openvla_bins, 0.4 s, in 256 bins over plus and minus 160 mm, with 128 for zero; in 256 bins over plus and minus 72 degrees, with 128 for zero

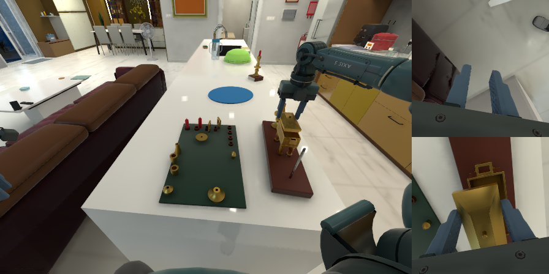R 307 -82 607, -1 79 62, 99 11 -12, 54. L -522 138 416, -1 79 61, 59 50 -63, 27. Base. Head -22 38. Camera 486, 0 -79 -62

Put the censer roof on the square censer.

137 137 136 128 129 128 104 128 128 128 128 128 128 62 128 128 128 128 128
